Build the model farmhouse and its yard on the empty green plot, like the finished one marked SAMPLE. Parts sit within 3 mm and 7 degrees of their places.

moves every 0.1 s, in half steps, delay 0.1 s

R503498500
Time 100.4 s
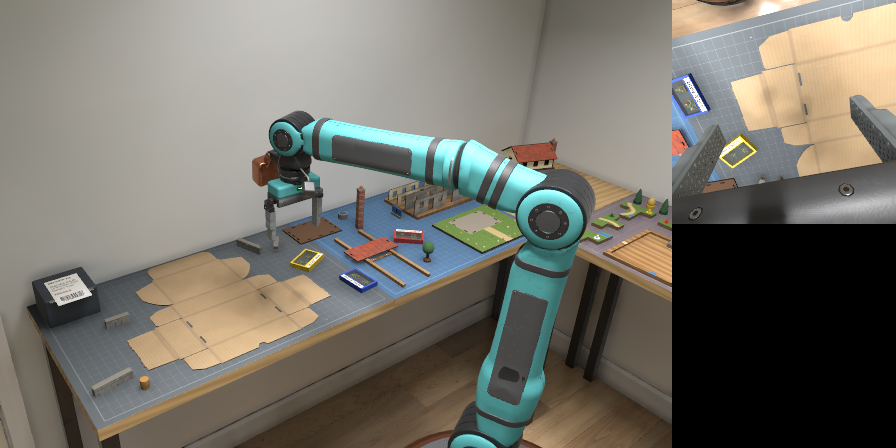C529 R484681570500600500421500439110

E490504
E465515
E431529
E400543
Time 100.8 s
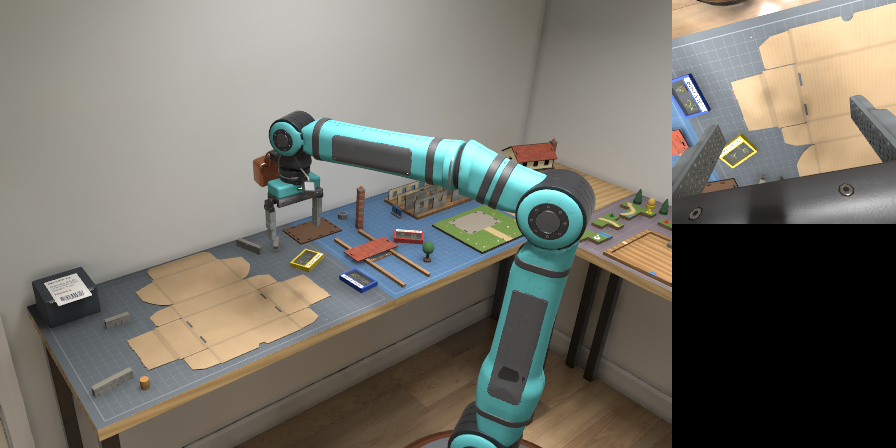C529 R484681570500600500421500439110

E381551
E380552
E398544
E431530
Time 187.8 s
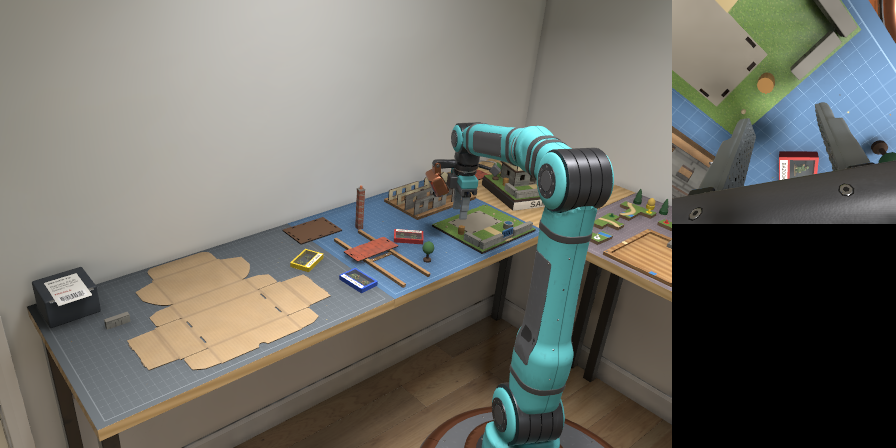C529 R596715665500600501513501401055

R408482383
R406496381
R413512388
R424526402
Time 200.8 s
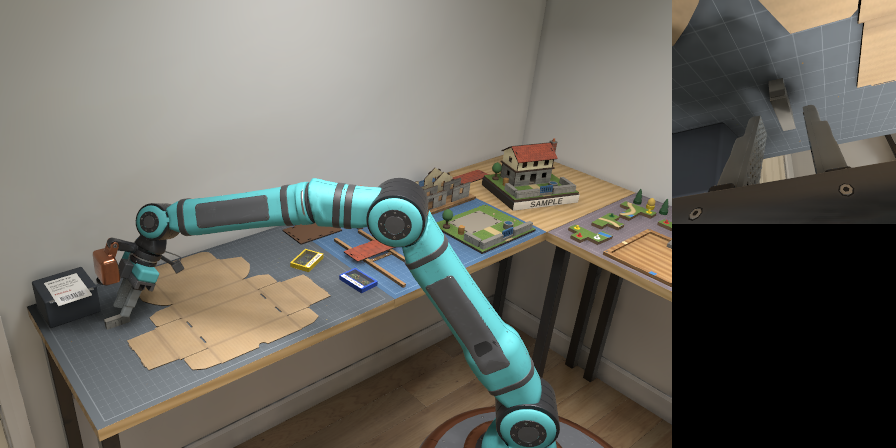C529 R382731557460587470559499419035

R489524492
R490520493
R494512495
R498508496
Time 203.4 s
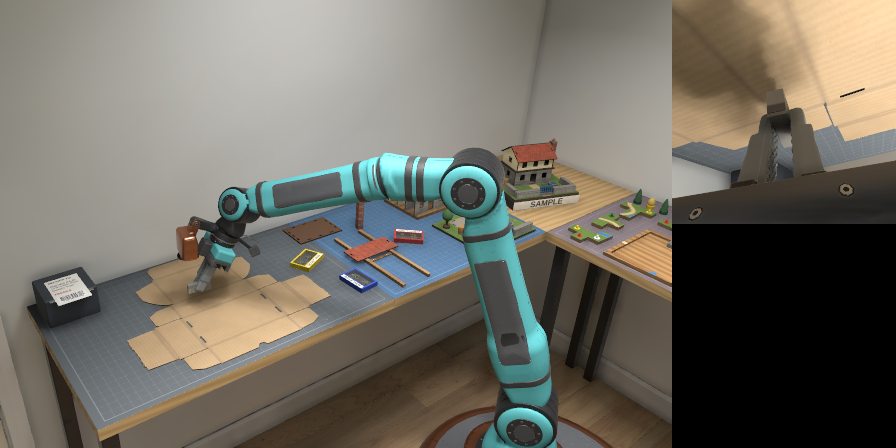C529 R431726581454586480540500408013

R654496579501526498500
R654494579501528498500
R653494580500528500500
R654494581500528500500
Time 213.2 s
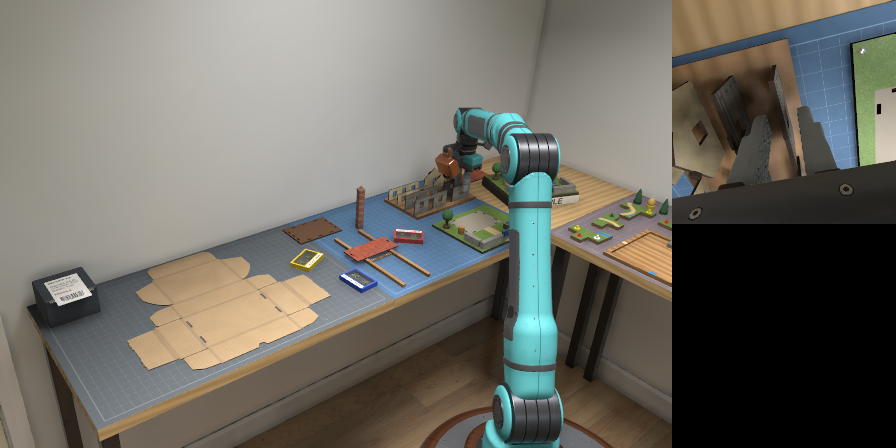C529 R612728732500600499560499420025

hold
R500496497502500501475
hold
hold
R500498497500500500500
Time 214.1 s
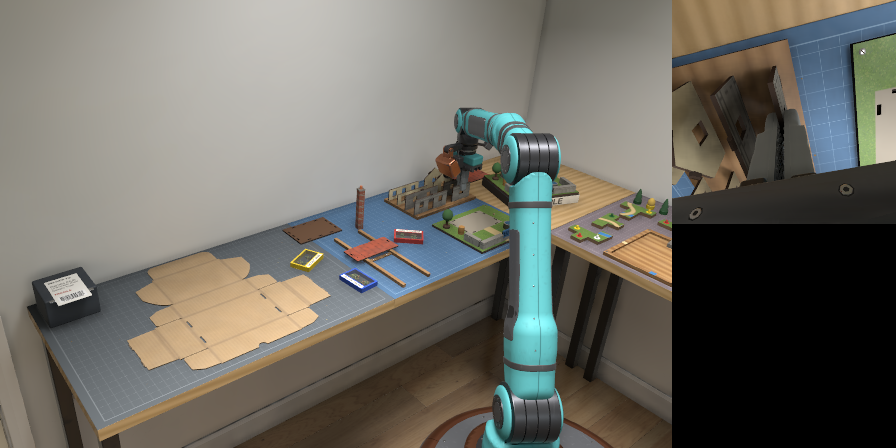C529 R612726732500600500560500420004

R494410468500520500500
R490418440500542500500
R486438418500562500500
R485464407500576500500
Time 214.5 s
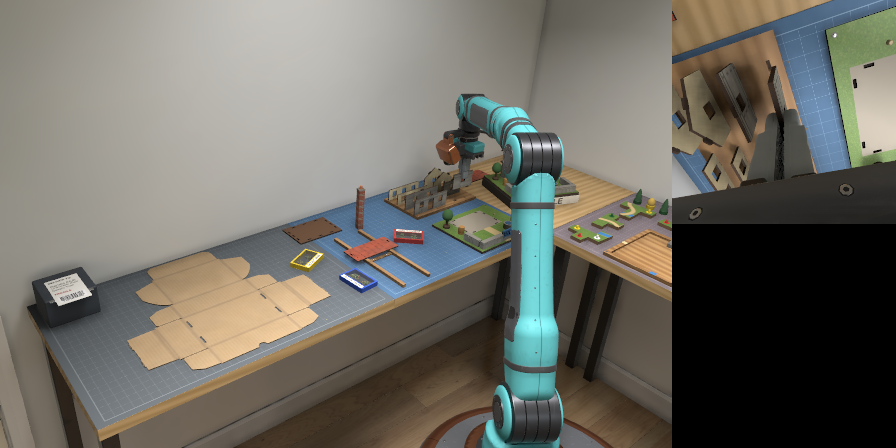C529 R611712726500600500547500412004

R485480409500584500500
R486494415500586500500
R487500418500588500500
R487504417500588500500
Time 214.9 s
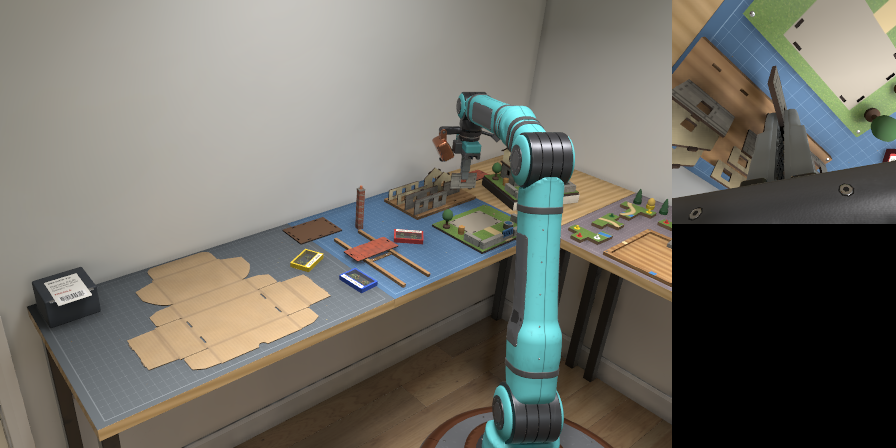C529 R608709711500600500499500400004

R487506415500588500500
R485512411500588500500
R485522405500586500500
R484542404500578500500
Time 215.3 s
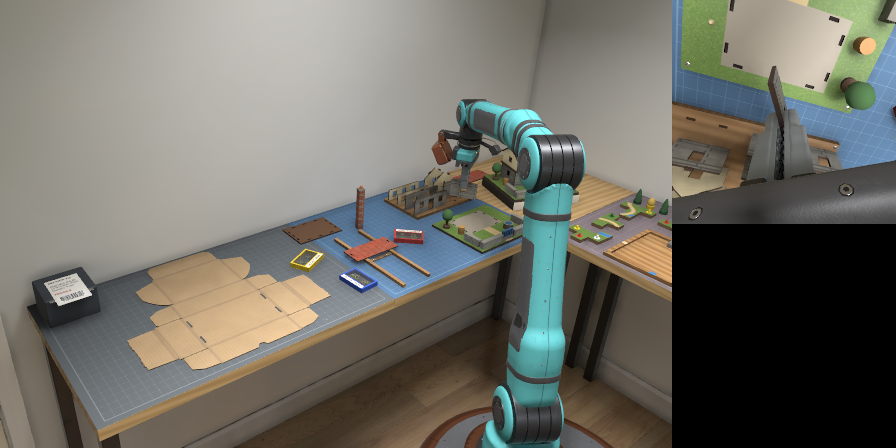C529 R606712696500600500448500414004

R484560411500566500500
R490566437500542500500
R494562465500522500500
R499540486
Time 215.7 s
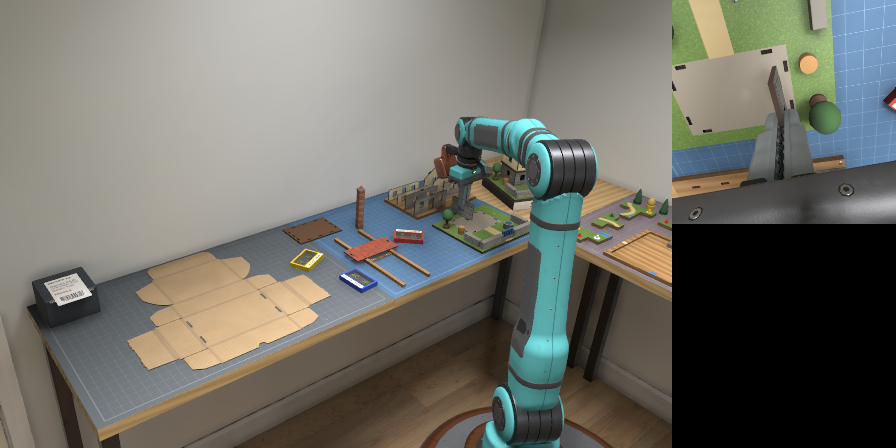C529 R604722683500600500422500438004

R499518494
hold
hold
R500498500502500501500
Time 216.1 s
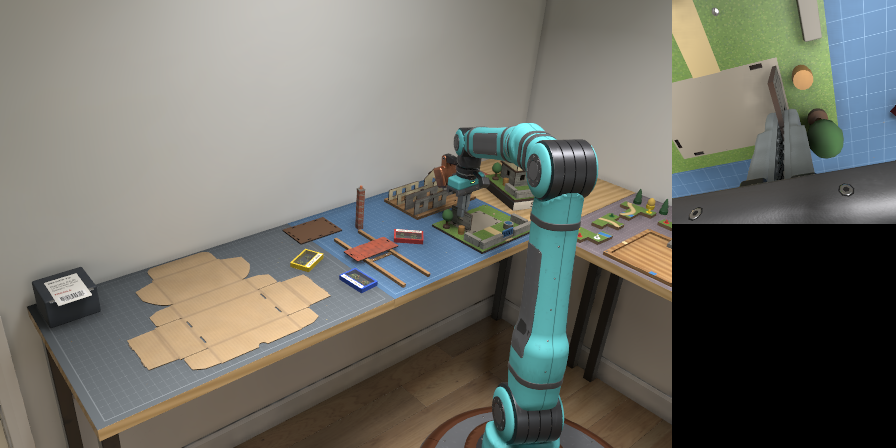C529 R604726682500600500420500439004

R500500500
R498502499
R500504497
R500504497501498498500
R500506497
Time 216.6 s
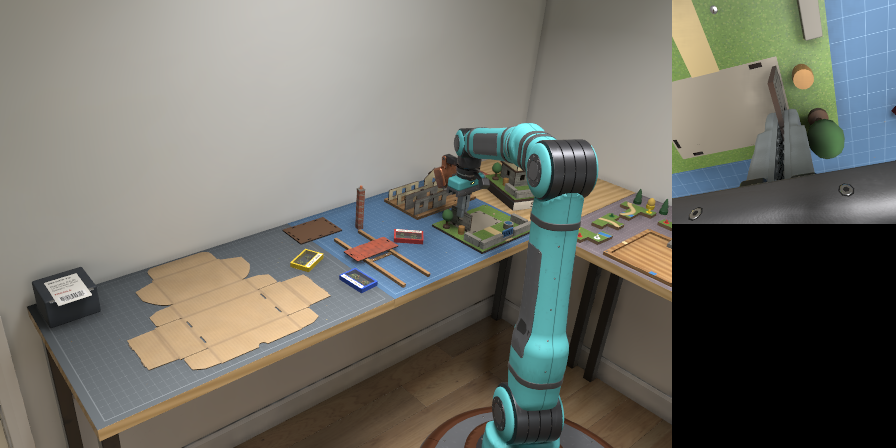C529 R604727682500600500420500439004

R500506497
R500508497
hold
hold
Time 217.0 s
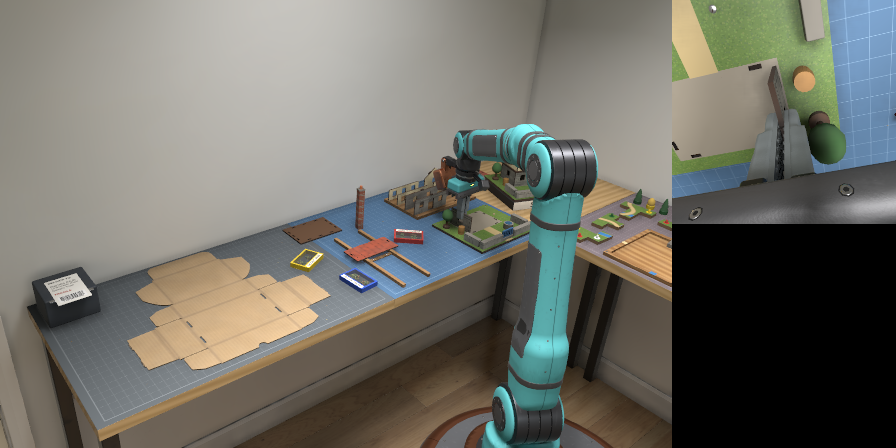C529 R604728682500600500421500439004

hold
R500500497500500500513
hold
hold
hold
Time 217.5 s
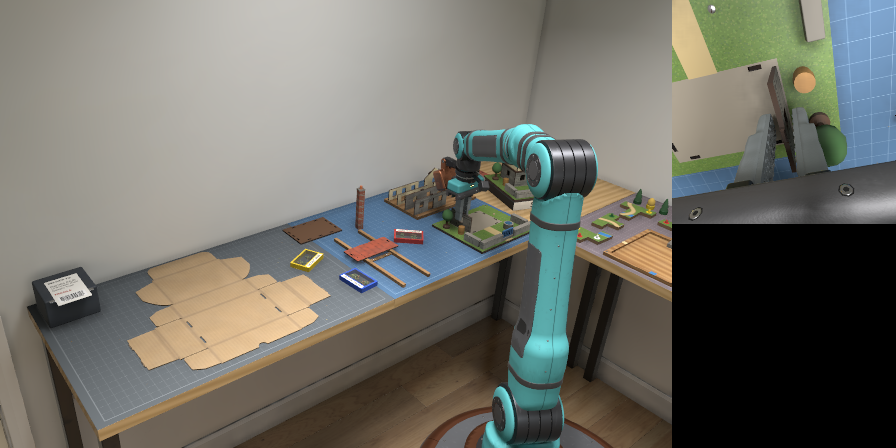C529 R604728682500600500421500439017

R500486497
R500468497
R501446506502498501508
R501426516500492500500
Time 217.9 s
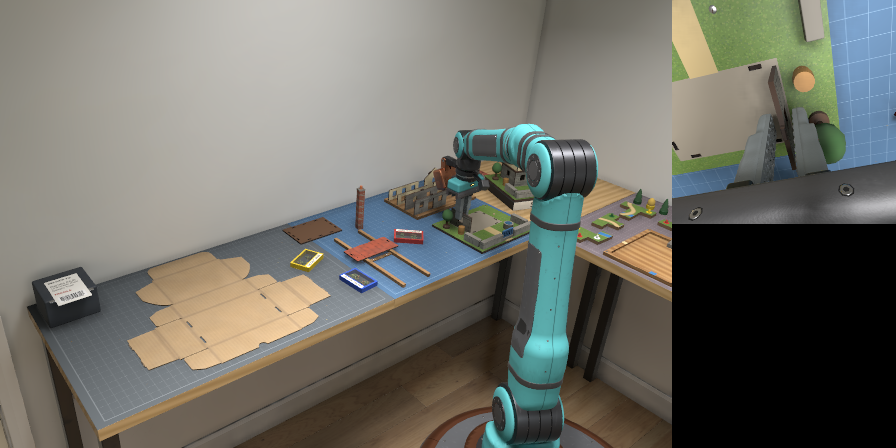C529 R604726682500600500421500439017

R502422542500476500500
R501434575500452500500
R503454598500432500500
R503472605500420500500
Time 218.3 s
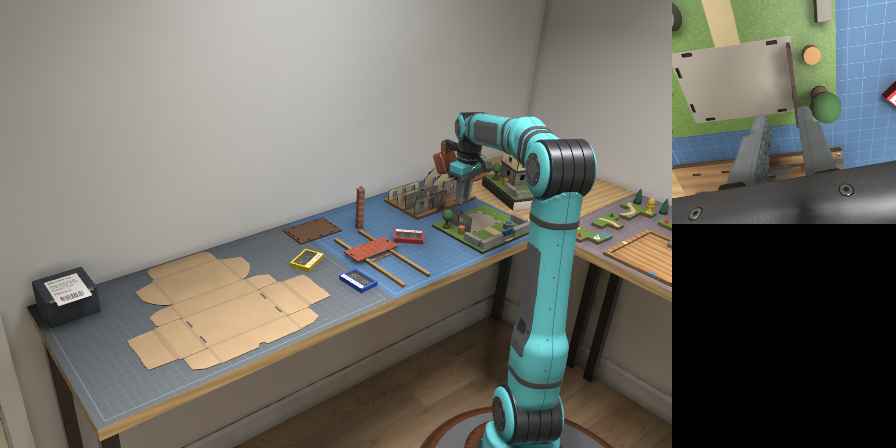C529 R604714691500600501433500426025

R502484598500416500500
R503490592500414500500
R502494589500414500500
R503498587500412500500
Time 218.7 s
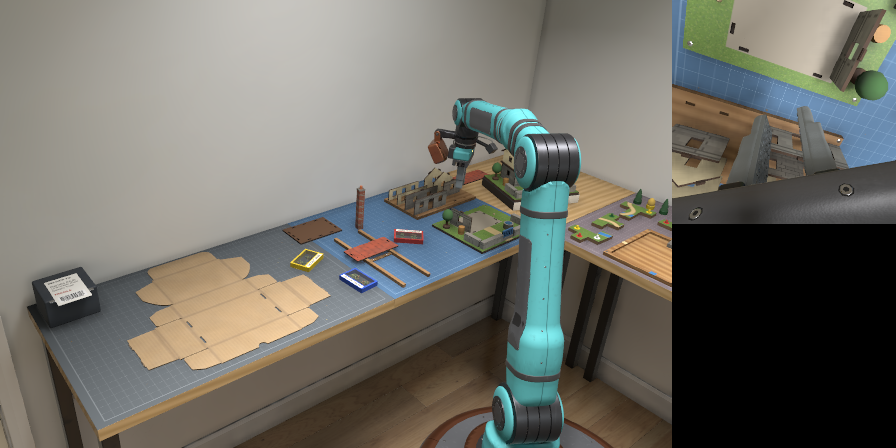C529 R605711708500600500478500403025

R502500591502412500500
R503502596502414500500
R503508601502418500500
R505518606500424498500
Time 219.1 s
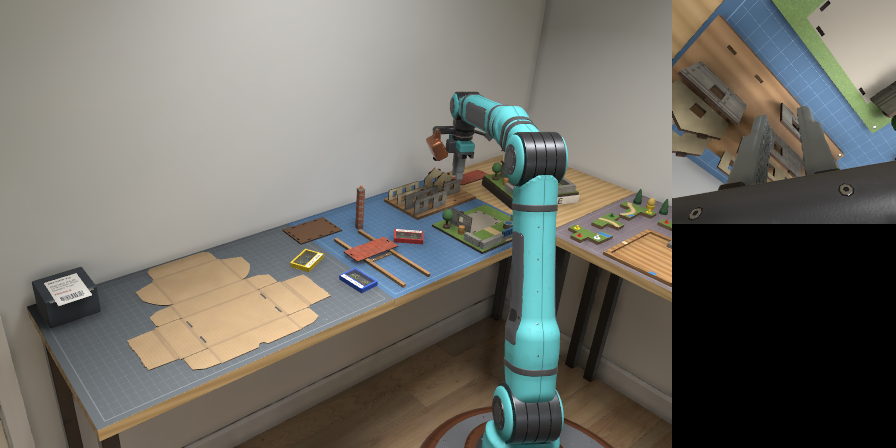C529 R605711725499600500530500404025

R504530591501440498500
R502540562501462498500
R501536529500482500500
R500520507
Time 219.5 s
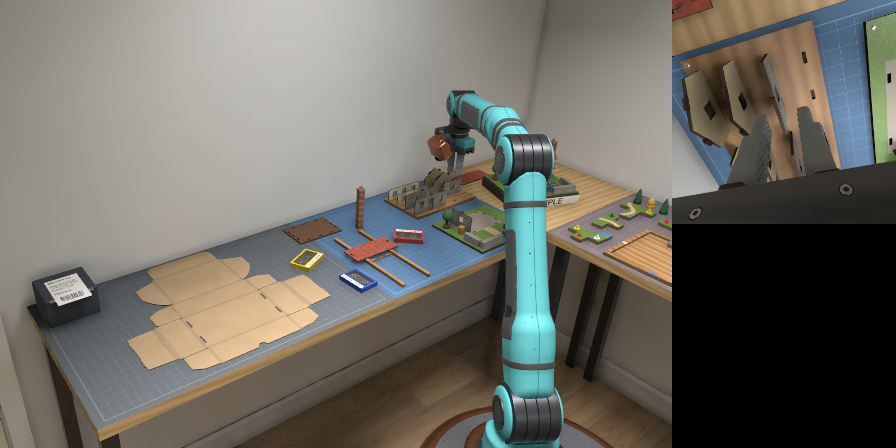C529 R606717740500600500559500420025

R500506500502498501500
hold
hold
hold
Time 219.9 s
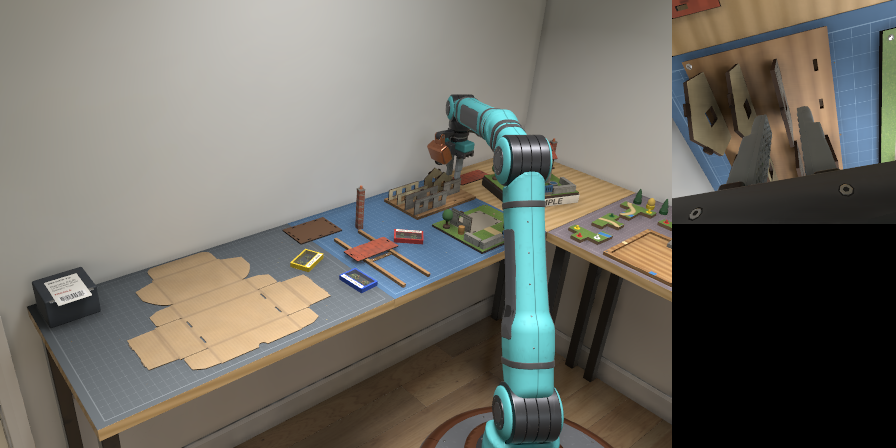C529 R606719740500600500561500421025

R498504499
R498512499
R500524497498500499500
R500530497
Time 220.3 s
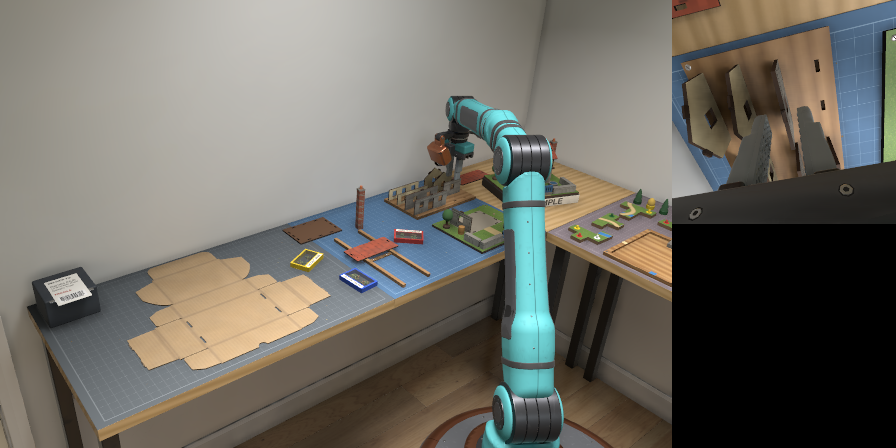C529 R606722740500600500561500421025

R500530497
R500524497
R500516497
R500510497
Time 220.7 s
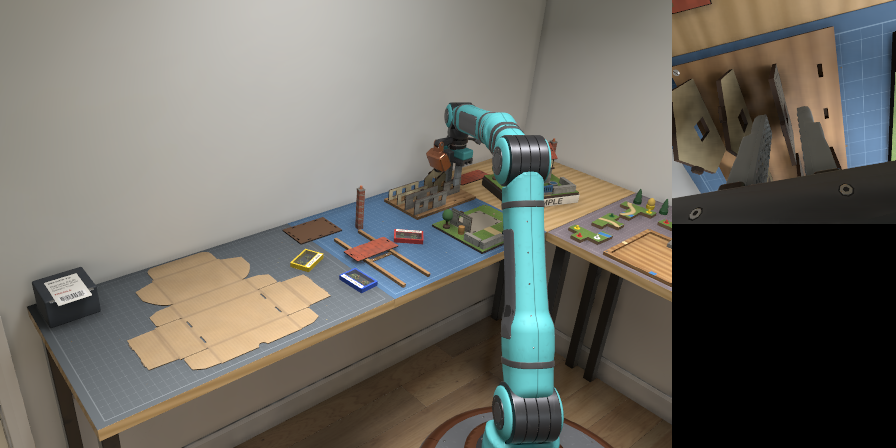C529 R606727740500600499561499421025

hold
hold
hold
R501496498500500500476
hold
